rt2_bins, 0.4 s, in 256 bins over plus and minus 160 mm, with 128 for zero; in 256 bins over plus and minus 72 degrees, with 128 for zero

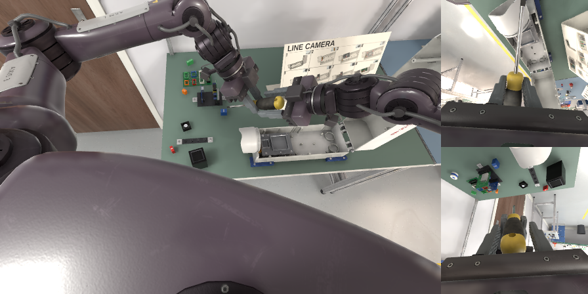R 457 12 1168, 12 78 -61, -98 -1 -20, 50. L 462 36 1146, -2 -62 -78, 99 -11 6, 27. Base. Head 20 66. Camera 113 20 1600, 38 14 -91, 34 -94 0

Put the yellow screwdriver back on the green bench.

0 127 121 134 128 128 128 138 128 128 128 128 128 128 255 128 128 128 128 128
